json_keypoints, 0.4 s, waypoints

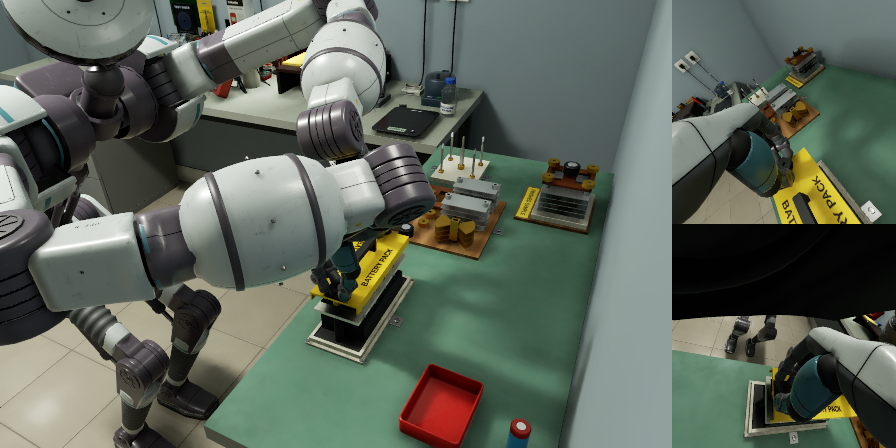R 726 -113 138, 1 2 -100, -90 45 0, 17, tips 21 39 152, 34 76 154, 9 77 154. L 730 79 138, 1 -1 -100, -19 -98 1, 16, tips 21 -40 153, 34 -75 154, 8 -76 154. Base. Camera 1040 -680 674, -40 74 -54, 89 45 -5
{"right": {"points": [724.5, -115.6, 257.6, 742.6, -121.5, 137.7, 709.7, -105.1, 137.6], "thumb": [20.8, 39.3, 152.4], "index": [33.8, 76.4, 154.4], "middle": [9.1, 76.5, 154.2]}, "left": {"points": [728.9, 80.0, 258.3, 726.5, 61.3, 138.5, 733.2, 96.2, 138.2], "thumb": [21.2, -39.5, 152.9], "index": [33.6, -75.3, 154.1], "middle": [8.4, -75.7, 154.2]}, "base": [0.0, 0.0, 0.000]}

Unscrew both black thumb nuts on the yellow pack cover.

{"right": {"points": [725.5, -112.0, 257.7, 745.0, -112.1, 137.7, 706.4, -111.8, 137.7], "thumb": [20.7, 38.0, 152.5], "index": [33.9, 77.3, 154.4], "middle": [9.1, 77.5, 154.2]}, "left": {"points": [729.2, 78.6, 258.4, 734.4, 60.4, 138.4, 724.6, 96.6, 138.4], "thumb": [21.4, -39.1, 152.5], "index": [33.6, -76.7, 154.4], "middle": [8.5, -76.8, 154.4]}, "base": [0.0, -0.4, 0.001]}
